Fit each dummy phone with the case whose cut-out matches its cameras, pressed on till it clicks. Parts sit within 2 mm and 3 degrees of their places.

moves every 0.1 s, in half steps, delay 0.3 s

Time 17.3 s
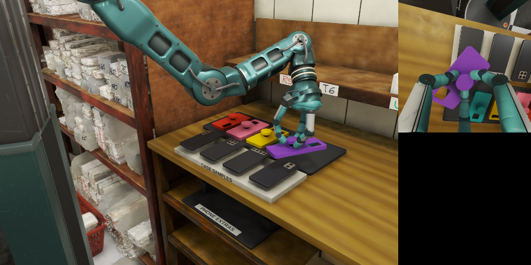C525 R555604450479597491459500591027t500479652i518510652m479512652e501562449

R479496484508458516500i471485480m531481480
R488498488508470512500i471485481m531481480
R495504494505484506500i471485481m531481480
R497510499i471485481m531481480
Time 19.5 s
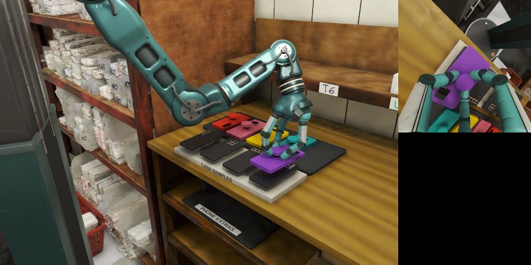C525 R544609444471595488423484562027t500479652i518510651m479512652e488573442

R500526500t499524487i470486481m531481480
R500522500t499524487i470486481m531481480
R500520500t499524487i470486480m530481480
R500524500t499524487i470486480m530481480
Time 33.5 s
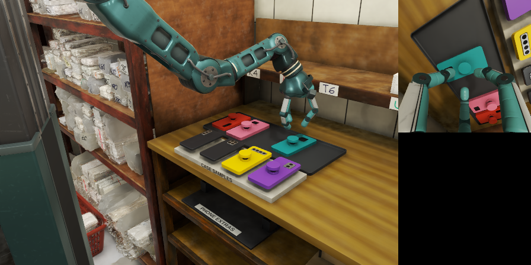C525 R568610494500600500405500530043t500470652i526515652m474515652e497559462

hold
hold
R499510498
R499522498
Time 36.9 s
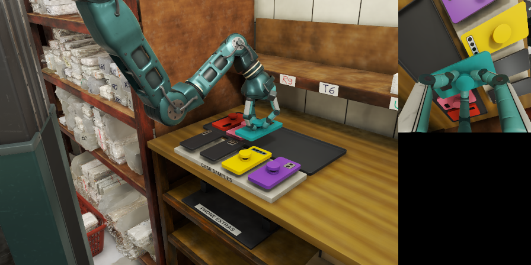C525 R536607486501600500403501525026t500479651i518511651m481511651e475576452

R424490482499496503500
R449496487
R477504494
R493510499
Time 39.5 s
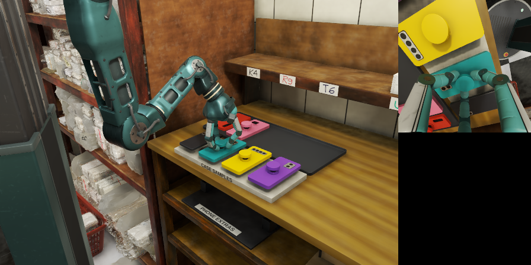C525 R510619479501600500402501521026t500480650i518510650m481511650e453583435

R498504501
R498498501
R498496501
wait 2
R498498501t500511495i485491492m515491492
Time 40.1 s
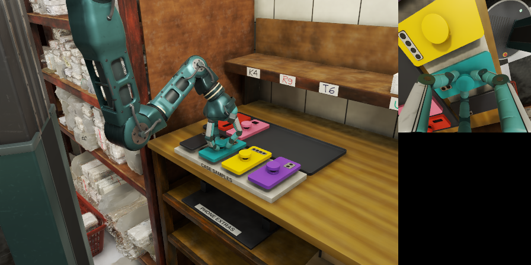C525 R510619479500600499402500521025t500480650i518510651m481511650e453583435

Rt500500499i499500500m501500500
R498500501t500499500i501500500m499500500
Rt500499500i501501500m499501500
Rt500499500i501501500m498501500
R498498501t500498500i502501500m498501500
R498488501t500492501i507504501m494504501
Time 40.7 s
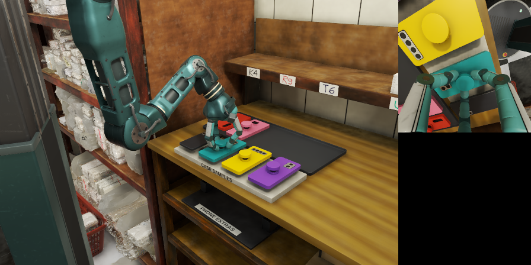C525 R510619480500600500402500520029t500477651i520511651m480512651e453583435

R498474501t500491501i509505501m492505501
R502454504500502500500t500491501i506504501m495503501
R504444512502504499500t500497501
R508450534505510497500
R513468558508516498500
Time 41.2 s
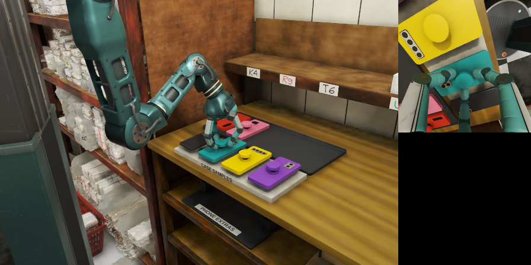C525 R510617480500600500402500520042t500470652i525515652m475515651e454583436

R518486582512524496500t500501500
R521498597516530497500
R522504603516532497500
R523506605517530498500
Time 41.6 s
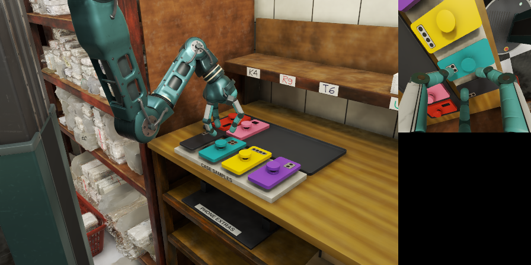C525 R511607486501600503404500527048t500467653i528516652m472516652e459582443

R523506605519530497500
R522506603520530499500
R522504603520530499500
R523504605521530501500
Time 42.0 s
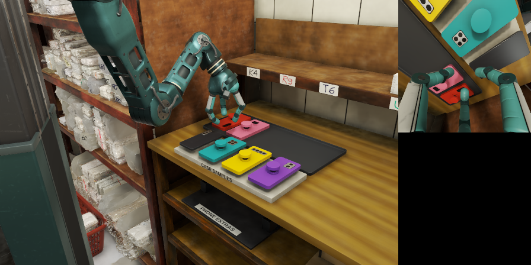C525 R515607505505599512411499545048t500468653i528516652m472516652e466577457

R523504600521528501500
R521504592519526502500
R514502569514520502500
R509502545510514502500
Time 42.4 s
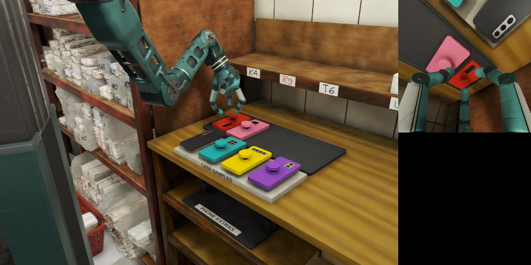C525 R520608530509596525424491564048t500468653i528516652m472516652e471569471

R505506520
R501510506
R500510500
R500508500
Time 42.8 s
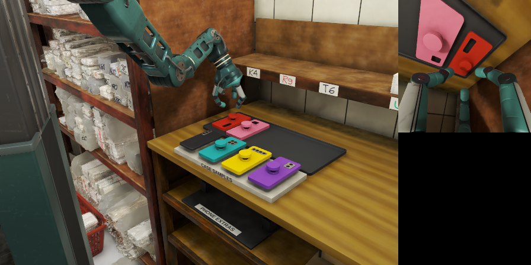C525 R524609545512594533435483574048t500468653i528516652m472516652e475560481

hold
R500502500
hold
hold
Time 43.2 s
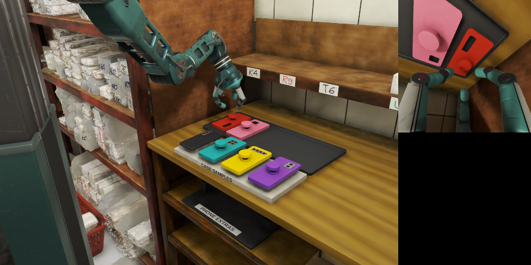C525 R524611546513593533435482574048t500468653i528516652m472516652e475559482

R500510500
R501520502
R501534506
R503540510
R503542510
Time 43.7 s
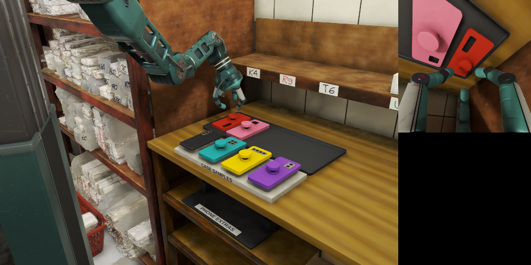C525 R524611546513593534435482574048t500468653i528516652m472516652e475559482

R502536508
R501526506
R502514504
R501508502
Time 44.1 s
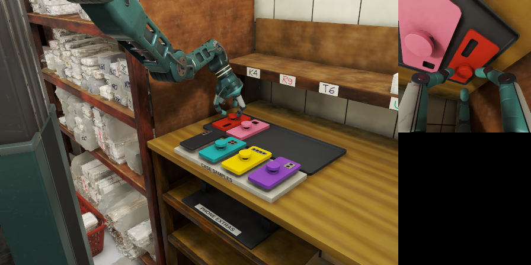C525 R524620548512593533435482574048t500468653i528516652m472516652e476557483

hold
hold
hold
Rt500505500i496498500m504498500
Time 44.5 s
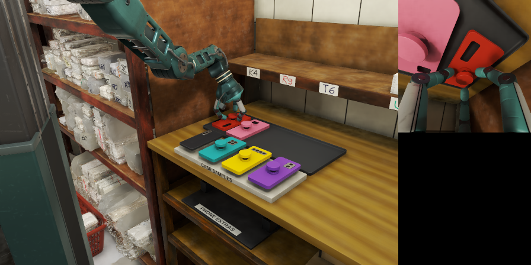C525 R525624549512593533435482574048t500468653i528516652m472516652e476556485

R500502500
R500504500t500505500i496498500
Rt500505500i496498500m504498500
R500502500t500505500i496498500
Rt500505500i496498500m503498500
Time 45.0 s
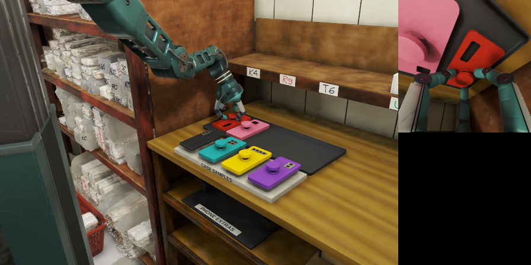C525 R525624549513593533435482574041t500472653i525515652m475514652e476556485

R500504500t500503500i500500501m504498500
Rt500500499i501500500
Rt500505498i494497498m504497498
R500502500t500515494i482489491m516491492
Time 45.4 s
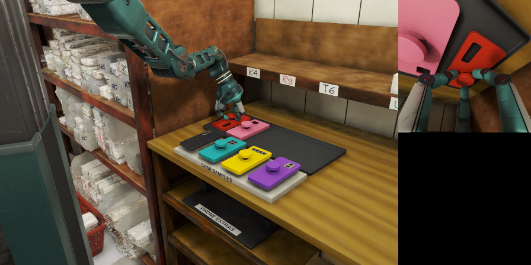C525 R525624549513593533435482574034t500476653i523513653m478513652e477555485

R500494500t500524488i471483483m526485483
R499480498t500526486i469482479m530483480
R500458496i469482480m529483481
R497442490m528484482
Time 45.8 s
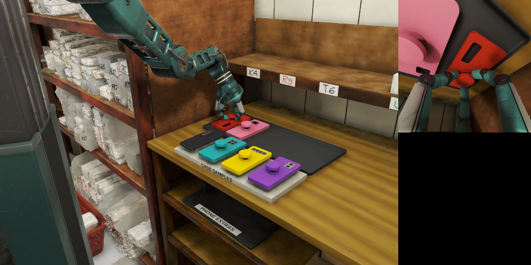C525 R525625549513593533435482574030t500478652i521512652m480512652e477555485

R494436478500502500500t500524487
R489442463
R483454444501504502500
R481464434501504502500
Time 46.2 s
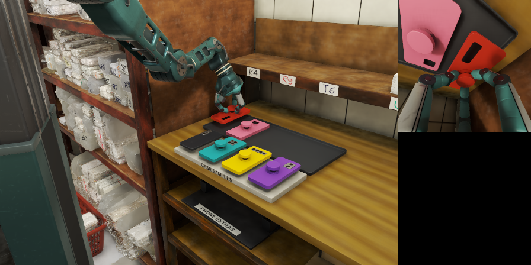C525 R524615548513593534435482574028t500479652i521512652m481511651e476558483

R483476444501504502500
R488484461
R494492483
R500498496
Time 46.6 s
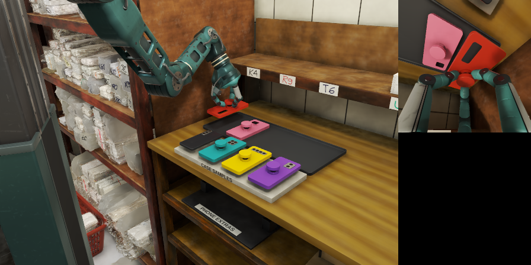C525 R521606536513593534437481576028t500479652i521512652m481511651e473565475

hold
hold
hold
R500500500
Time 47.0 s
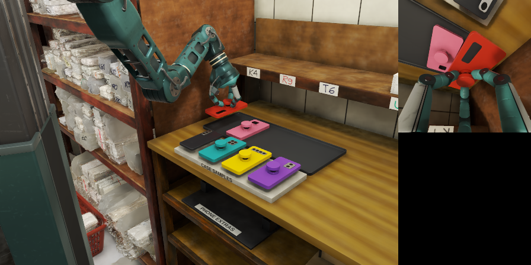C525 R520605533513593534438481576028t500479652i521512652m481511651e471568472

Re499490498
Re498484496
Re497478495
Re496474493
R499502498e496468493
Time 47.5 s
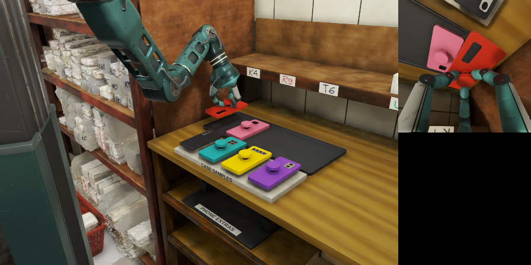C525 R520605533513593534438481576028t500479652i521512652m481511651e471567472

Re496466493
Re497464495
Re498462496
Re498462496
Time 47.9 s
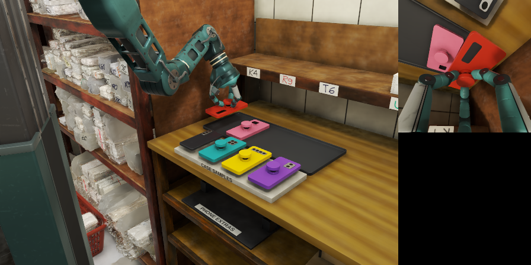C525 R520605533513593534438481576028t500479652i521512652m481511651e471562470

R500500500e499462498
Re499464498
R500498500e500468500
Re500474500
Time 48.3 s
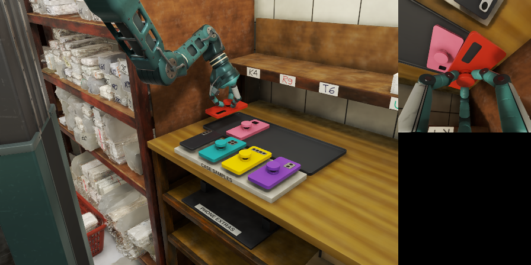C525 R520605533513593534438481576028t500479652i521512652m481511651e470554469

hold
R499498498e500488500
Re500494500
R500498500
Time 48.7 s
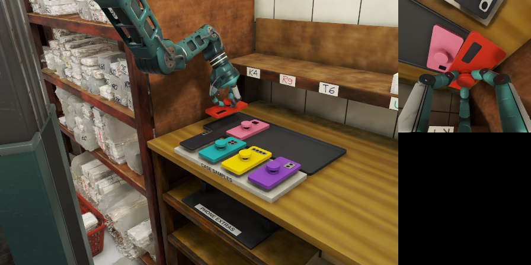C525 R520605533513593534438481576028t500479652i521512652m481511651e470547469

hold
hold
R498498496498512505500
R495498494496526511500
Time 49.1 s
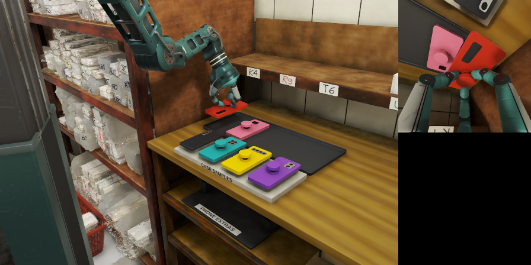C525 R520605533513593534438481576028t500479652i521512652m481511651e470546469

R492498488493540517500
R488498486491552522500
R491496487491562522500
R493496490491568522500
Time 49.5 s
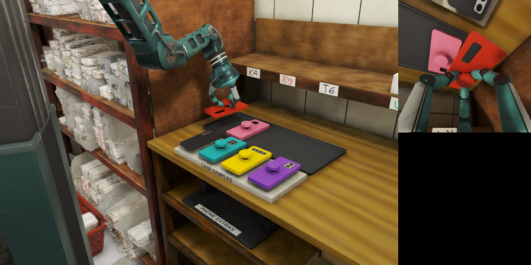C525 R519605532512594532446480581028t500479652i521512652m481511651e471545470

R496498496493574521500
R497498499496580520500
R499496503498586514500
R496496502498590510500
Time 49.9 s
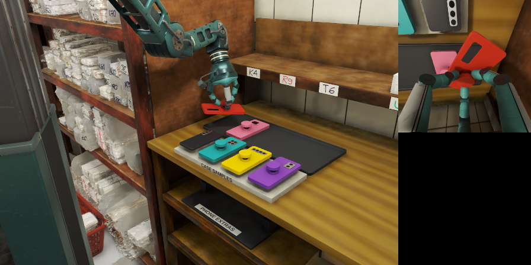C525 R517604529509597521488480597028t500479652i521512652m481511651e477538477

R495496498495594509500
R491496491493596508500
R486496485488596508500
R480498478487596509500
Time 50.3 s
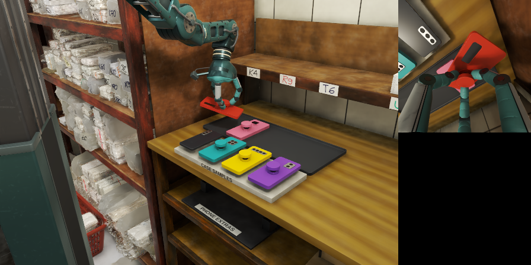C525 R517604529508599515540483590028t500479652i521512652m481511651e484529483

R477498471485590510500
R473498464482584509500
R471498459479576508500
R468500453481570507500
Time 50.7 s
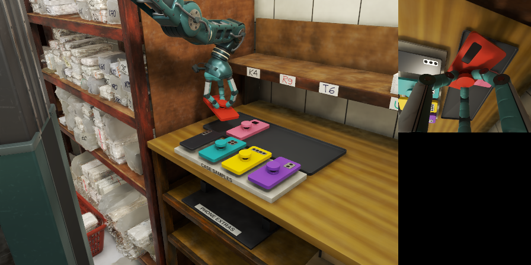C525 R514604526508600500593492537028t500479652i521512652m481511651e487528481

R466502450482562504500
R466500445482554500500
R469498446483548497500
R470498448482544495500
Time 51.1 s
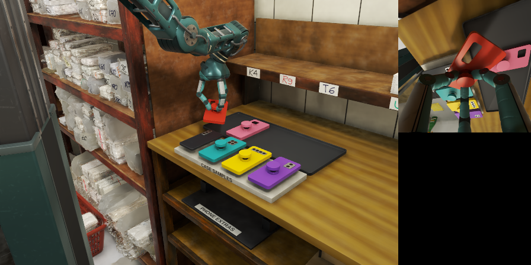C525 R507603518498599485598499482028t500479652i521512652m481511651e484537473

R473498455481542494500
R480496463481540494500
R485496474486534494500
R492500484488526495500
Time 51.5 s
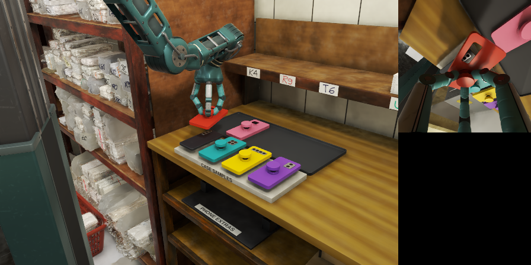C525 R501603506492596474585493448028t500479652i521512652m481511651e477547462

R496506493494514496500
R499508498
R500510500
R500508500500500500500
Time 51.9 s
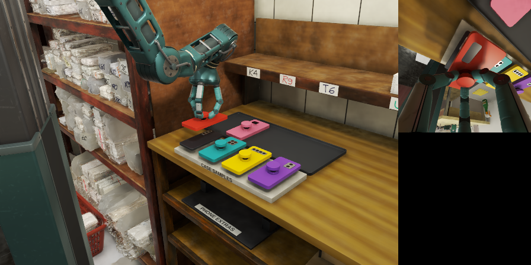C525 R497603500489594467570483430028t500479652i521512652m481511651e473550457

R500504500
hold
hold
hold
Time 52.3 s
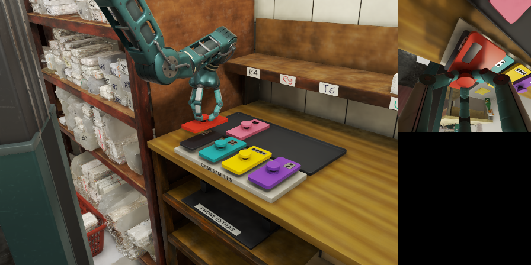C525 R497604500489593466568482429028t500479652i521512652m481511651e472551457

R500500500
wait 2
R495510498502500499500
R490520494504500500500
R484534490506498499500
R485544492508498498500
R488544493
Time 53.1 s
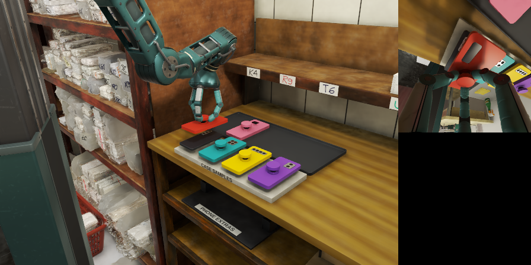C525 R497605500489594466568482429028t500479652i521512652m481511651e472551456

R494536496
R500530500i470481480m528485483
R500526500
R500522500
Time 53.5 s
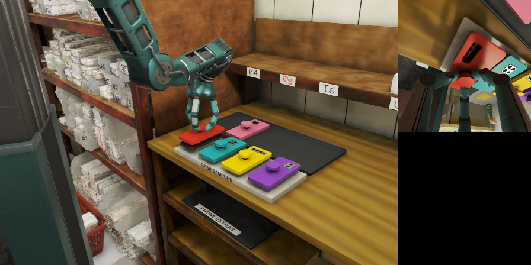C525 R494613498490595470568485429028t500479652i521512652m481511651e469553453

R500520500i470481480
R502522499i470483481m528484482
R502524499
R503526501
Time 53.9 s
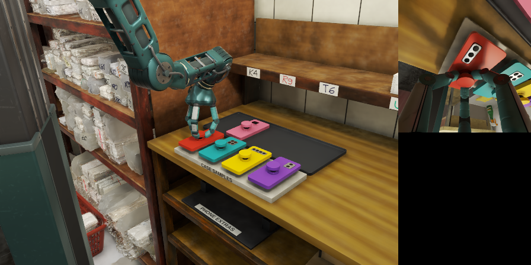C525 R493618498490595470568485429028t500479651i520512651m481511651e469553453

R502526499498500501500
hold
hold
R502512499
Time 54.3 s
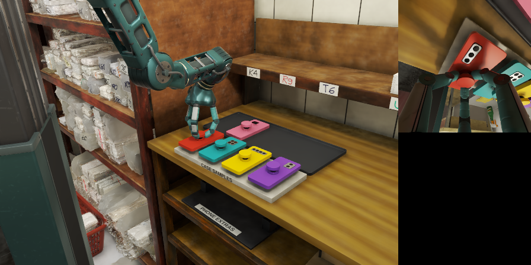C525 R493618498490595471568486429028t500479651i520512651m481511651e469553453

R502502499
R503498501
R502496499
hold
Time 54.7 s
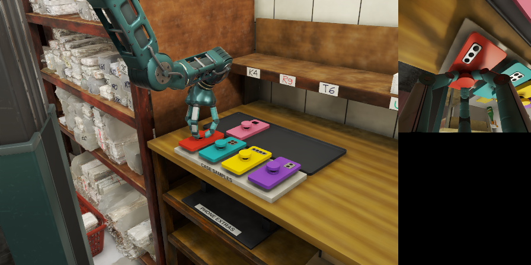C525 R493618498490595471569486429028t500479651i520512651m481511651e469553453

hold
Rt500519491i477487487m522487488
R503498501t500507498i492495497m508495497
Rt500499500i500500501m500500501
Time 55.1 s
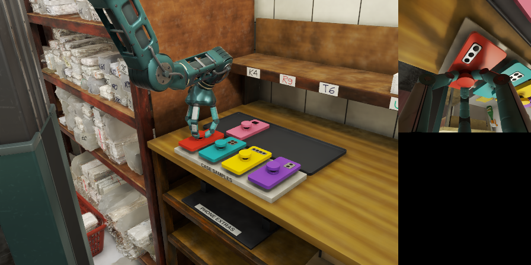C525 R493618498489595471569486429028t500479651i520512651m481511651e469553453

R502496499t500499500i501501500m499500500
Rt500499499i501501499m499501499
R500496500t500499499i501501499m499501499
R500494500t500495500i504502500m495503500
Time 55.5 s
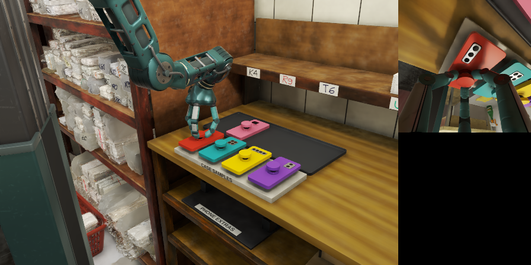C525 R494618498489595470569485429031t500477652i521512652m479512652e469553453

R500492500t500493500i505503500m494503501
R500488500m496502501
R501478502i502501501m498501501
R501462506
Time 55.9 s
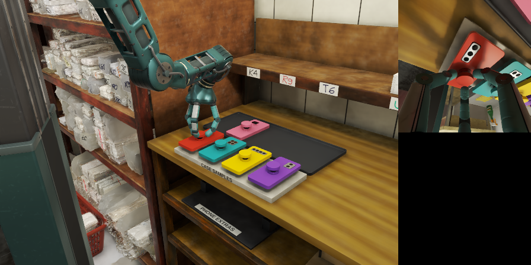C525 R494617498490595470568485429036t500474652i524514652m477513651e469553453

R502448508
R502438504m499500500
R498436496
R499448494
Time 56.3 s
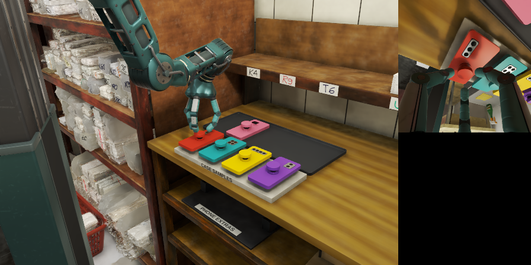C525 R494611499490595471568485429047t500468652i528516653m473516652e469553453

R497464495
R498482496
hold
hold
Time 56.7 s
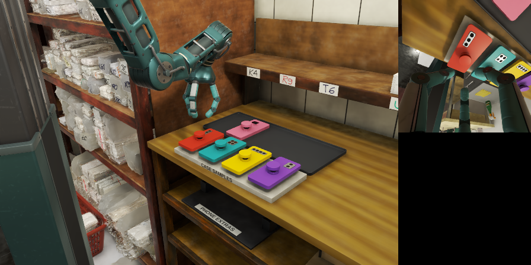C525 R494599498490595471568485429047t500468652i528516653m473516652e469553453

hold
hold
hold
hold
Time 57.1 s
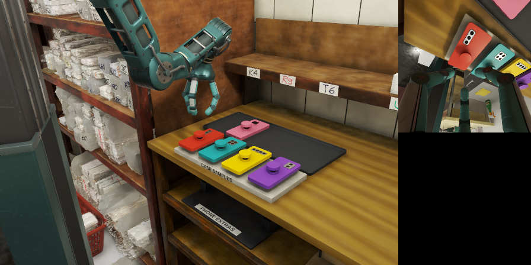C525 R494598498490595471568485429047t500468652i527516653m472516652e469553453

hold
hold
hold
hold
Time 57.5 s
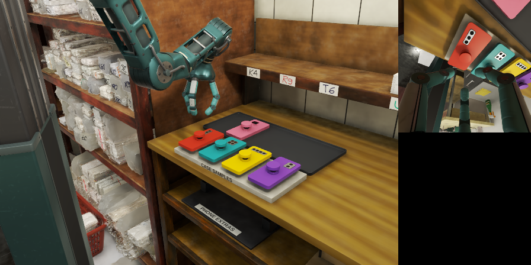C525 R494598498490595471568485429047t500468652i527516653m472516652e469553453

done
